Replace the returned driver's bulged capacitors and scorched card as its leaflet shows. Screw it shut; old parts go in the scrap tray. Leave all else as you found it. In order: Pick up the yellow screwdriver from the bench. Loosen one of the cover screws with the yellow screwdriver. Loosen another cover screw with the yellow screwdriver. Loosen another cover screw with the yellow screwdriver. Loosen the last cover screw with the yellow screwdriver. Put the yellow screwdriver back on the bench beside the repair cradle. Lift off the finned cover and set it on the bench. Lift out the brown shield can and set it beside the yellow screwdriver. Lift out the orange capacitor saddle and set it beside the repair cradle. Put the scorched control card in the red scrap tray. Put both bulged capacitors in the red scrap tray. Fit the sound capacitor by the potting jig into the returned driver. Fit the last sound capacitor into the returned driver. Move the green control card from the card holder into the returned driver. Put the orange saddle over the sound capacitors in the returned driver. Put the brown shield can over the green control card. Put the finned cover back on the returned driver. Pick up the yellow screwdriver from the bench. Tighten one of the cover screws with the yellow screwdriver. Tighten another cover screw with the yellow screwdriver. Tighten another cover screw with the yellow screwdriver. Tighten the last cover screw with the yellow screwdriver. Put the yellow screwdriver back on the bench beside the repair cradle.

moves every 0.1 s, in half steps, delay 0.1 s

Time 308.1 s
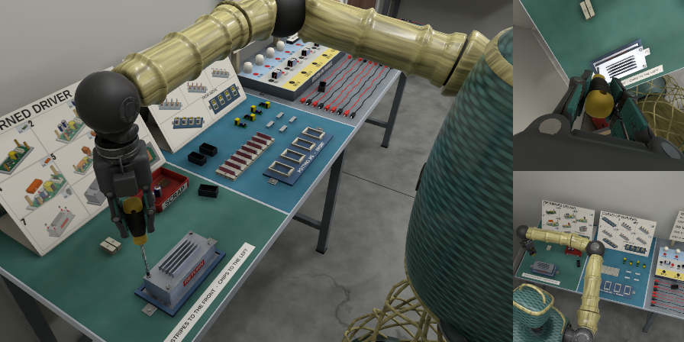C539 R444626374500600500597500523031e510564475

R499506497500606500500e501488498
R499504497500606500500e503484499
R498504499502606501500e502482497
R498504499502604501500e502482497
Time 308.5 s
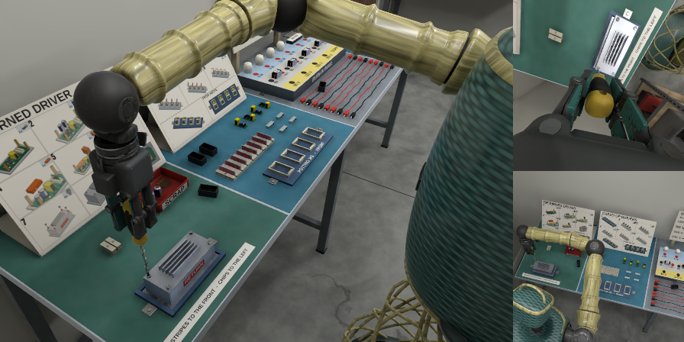C539 R444626374501600500585499448031e510561474

R500504500502604501500e502482497
R500504500500606500500
R500504500500604500500e503476495
R500504500500604500500e504480498
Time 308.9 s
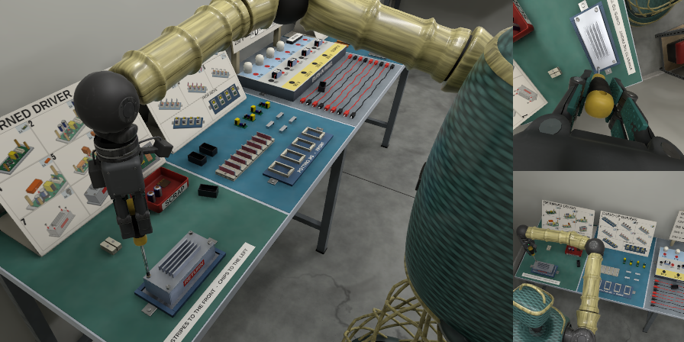C539 R444626374500600500525499403031e511557474

R498504499501604498500e501480491
R498504499501606498500e503476492
R500504500502606501500e504474493
R500504500502604501500
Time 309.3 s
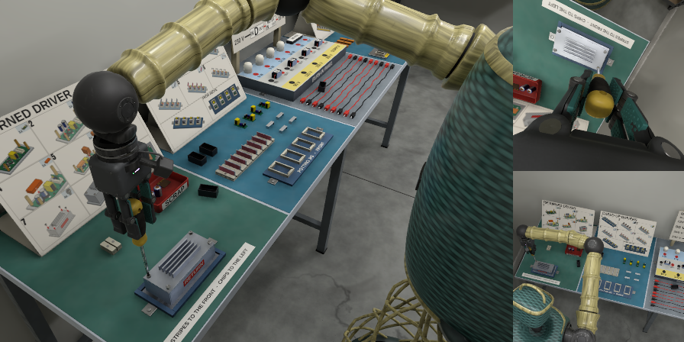C539 R444626374500600500450500414031e511552472

R500504500500604500500e505472492
R500504500500604500500e504476493
R500498500500574500500
R500490500
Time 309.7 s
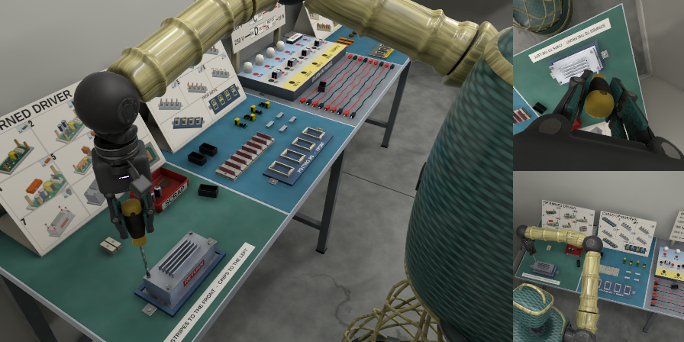C539 R444626374500600500405500470031e512546471

R500488500500476500500e501504503
R500492500500428500500e498522511
R500498500500402500500e495530511
R500498500500396500500e495528508
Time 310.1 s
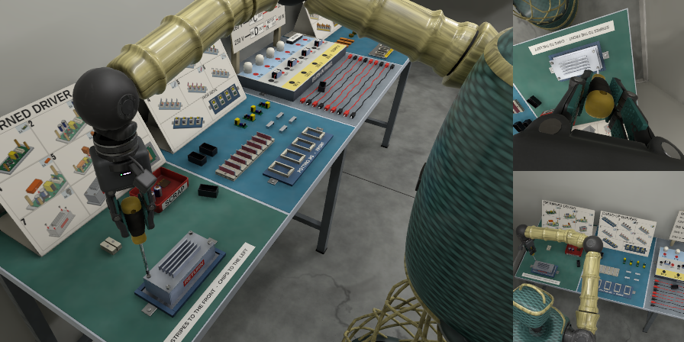C539 R444625374500600500416500445031e513546471

R501500498500396500500e496528510
R500500500499398502500e496526507
R500500500499396502500e496526507
R501500498500396500500e495526504
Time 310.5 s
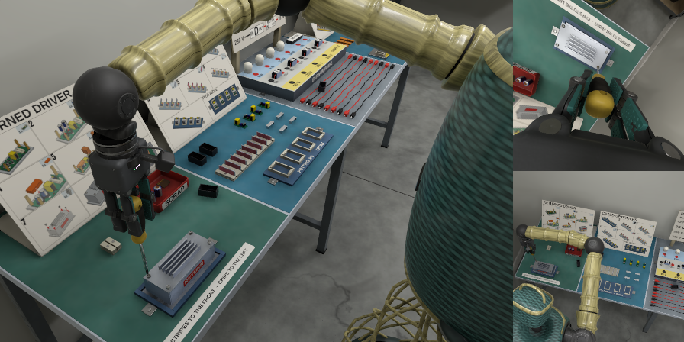C539 R444625374500600500478500402031e512552473

R501500498502396501500e494524501
R501500498502396501500
R503500499500396500500e499520506
R502498501500398500500e497526505
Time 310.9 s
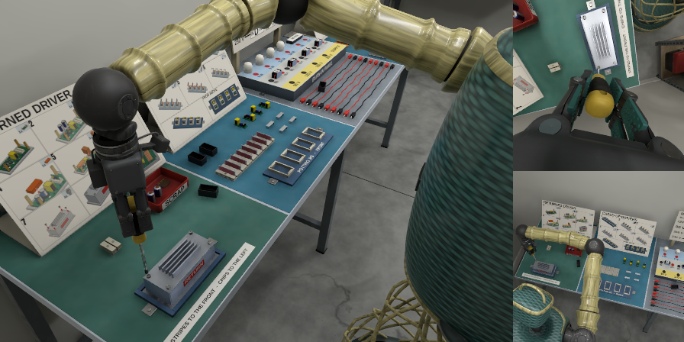C539 R444625374500600501553500415031e511557474

R500500500499398502500
R500500500500396500500e498518503
R501500498500396500500e496524502
R500500500500396500500
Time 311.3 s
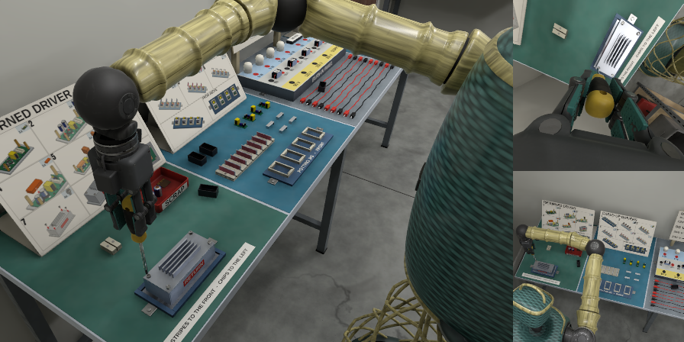C539 R444625374500600500597500476031e510561475

R500500500499398502500e497516501
R502498501499398502500e498520503
R502500501500396500500e497520501
R500498500500396500500
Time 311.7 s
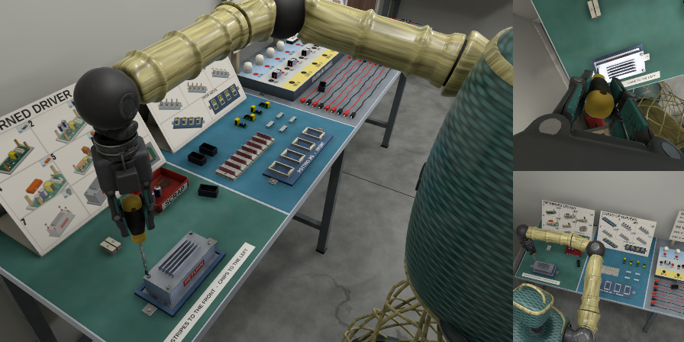C539 R444625374500600500586500551031e510565475

R501500498500396500500e501510503
R500500500499396502500e497518501
R499502502499398502500e497520501
R500502500499396502500
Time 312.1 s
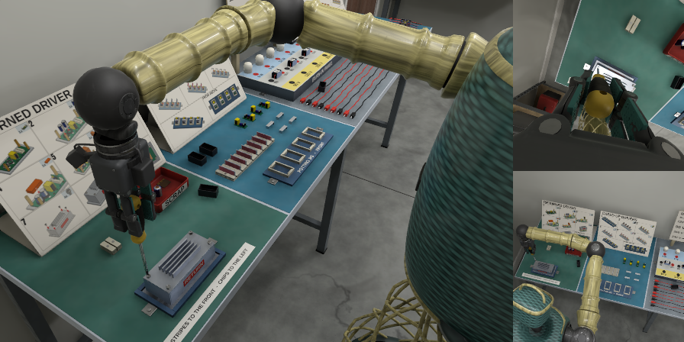C539 R444625374500600500526500597031e510568475

R501500498500396500500e498510499
R500498500500416500500
R500500500500456500500
hold
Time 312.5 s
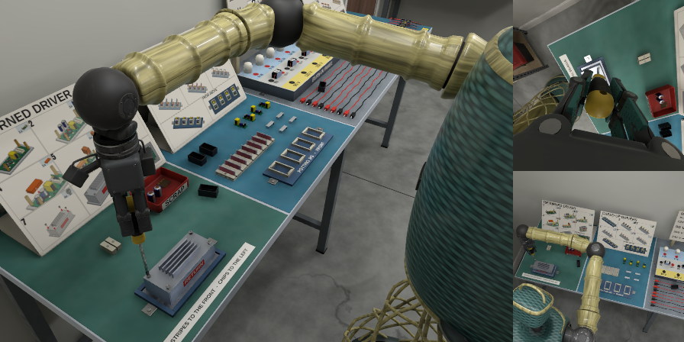C539 R444625374500600500461500592031e509570476

hold
hold
hold
R499502502
R499504502
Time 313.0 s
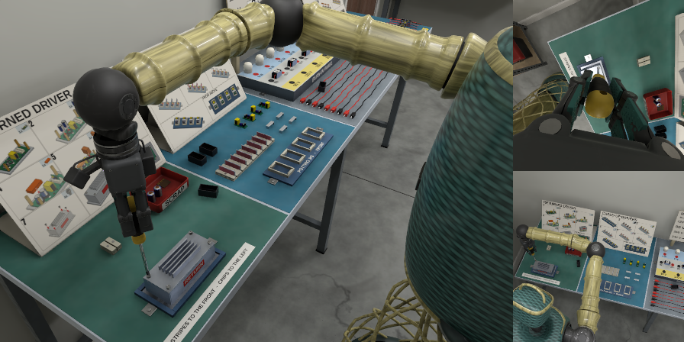C539 R444625374500600500460500592031e509570476

R500508500
R500510500500508500500e498512499
R500508500500542500500e501510503
R503506499500582500500e500498500
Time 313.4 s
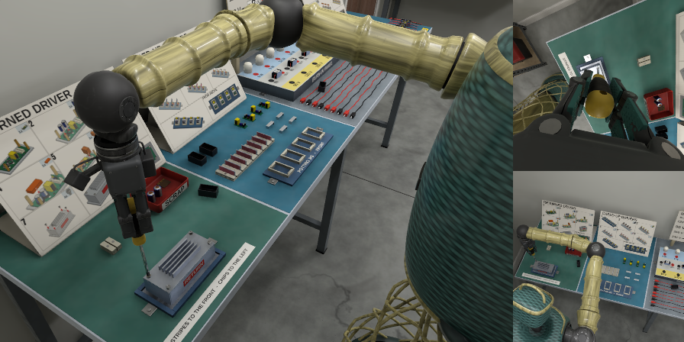C539 R444626374500600500462500592031e509571476

R501506498500600500500e502490501
R501506498500604500500e502490501
R501506498500604500500e499492497
R499506497500604500500e499494497
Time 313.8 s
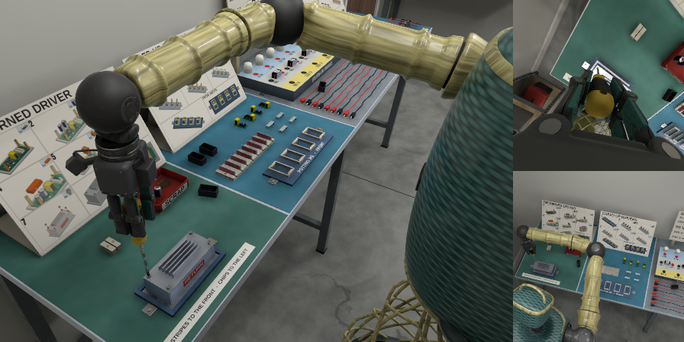C539 R444626374500600500527500596031e510569476

R499506497498602499500
R499506497498586499500e502492501
R499506497500570500500e502500504
R498506499500562500500
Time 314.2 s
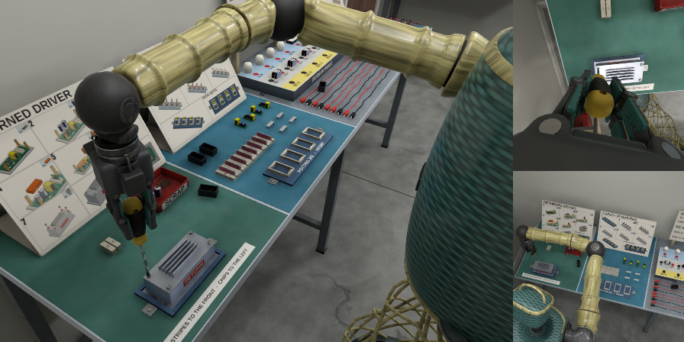C539 R444626374500600500584500555031e510566475

R498506499500560500500e502494501
R498506499499560502500
R498506499499560502500e502496504
R500506500500560500500
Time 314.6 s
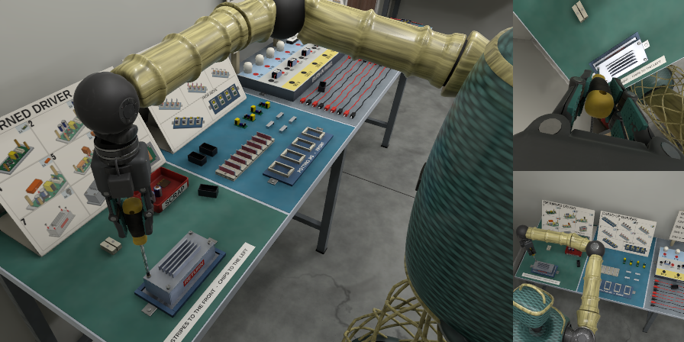C539 R444626374500600500599500513031e510565475

R500506500500562500500e500498500
R498506499500562500500
R498506499500558500500e502496501
R498506499500546500500
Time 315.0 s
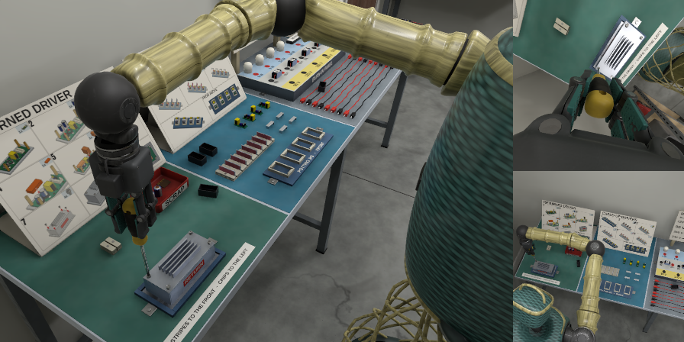C539 R444626374500600500595500470031e510563475

R500506500500532500500
R500506500500524500500
R500500500500500500500
hold
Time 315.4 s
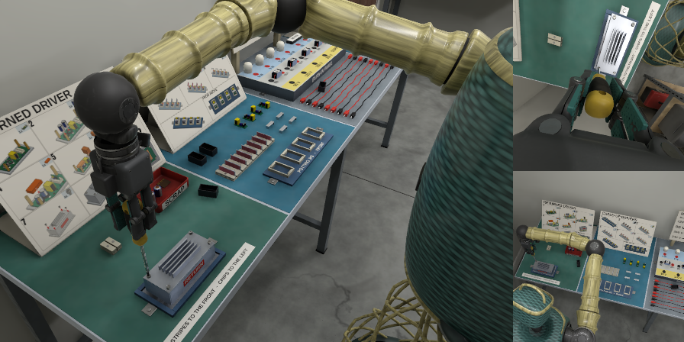C539 R444626374500600500585500448031e510562474

hold
hold
hold
hold
R500500500500504500500
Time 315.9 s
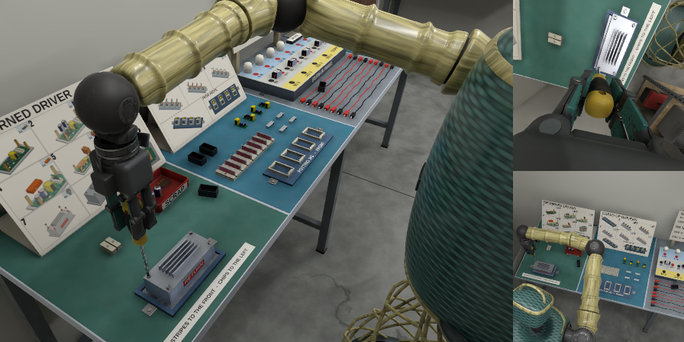C539 R444626374500600500587500451031e510561474

hold
R500496500500498500500
R500492500500494500500e501504503
R500490500500504500500e500500500
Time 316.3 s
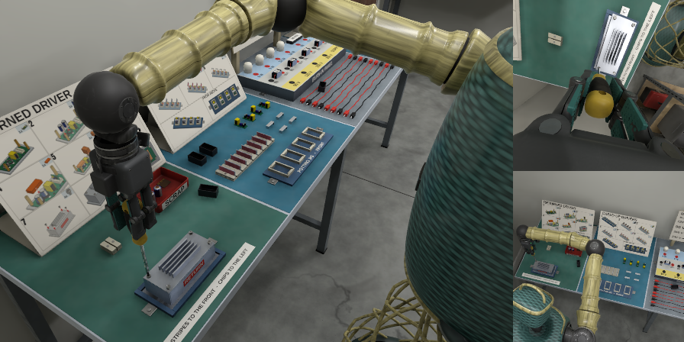C539 R444626374500600500587500451031e510561474

R500492500500516500500e502496501
R501488498500510500500
R501484498500490500500
R501480498500450500500e500500500
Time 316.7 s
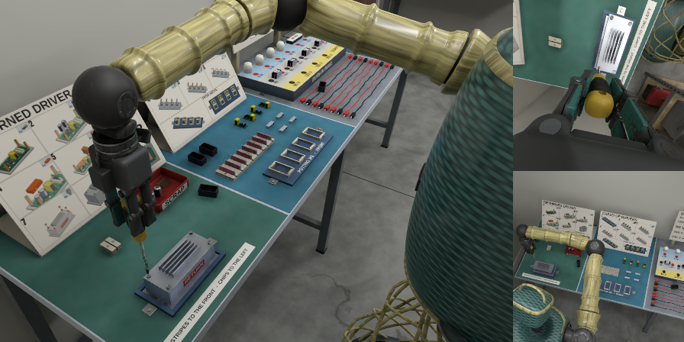C539 R444624374500600500585500447031e510561475

R501478498500416500500e499508502
R506484494500398500500e499510502
R512494491499394502500e499510502
R523500486499390502500e500516504
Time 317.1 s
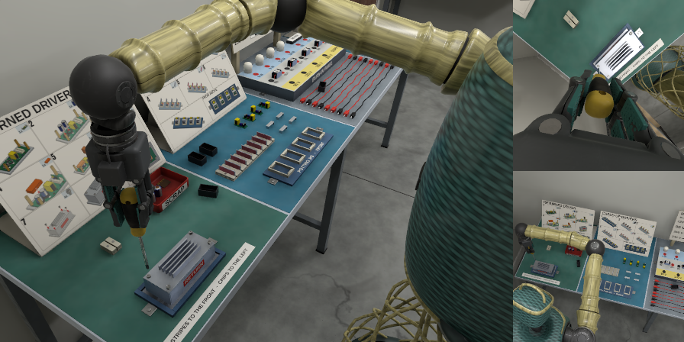C539 R445620373500600500600500506031e510561475

R532500482500390500500e497518501
R536500480500390500500e497518501
R537498478500388500500e499514502
R532498482500388500500e499514502
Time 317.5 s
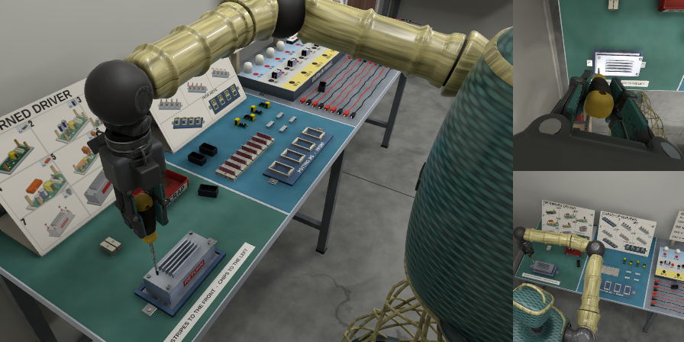C539 R451620369500600500564500577031e510565475

R524500489500390500500e499514502
R513508494500394500500e497522501
R506522499500396500500e498528503
R502524501498418499500e500522504
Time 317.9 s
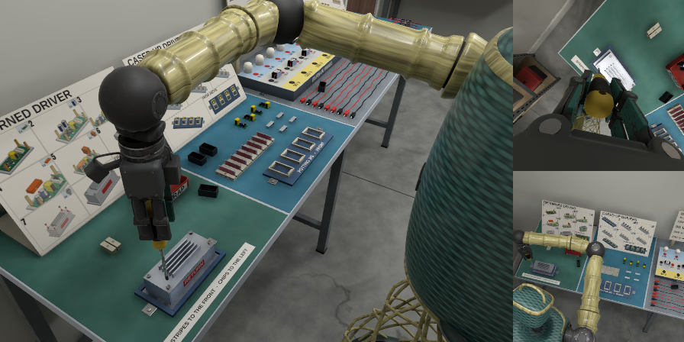C539 R456621367500600500488500599031e509568475

R502514501498458499500e501508503
R500502500500488500500e500502500
hold
hold
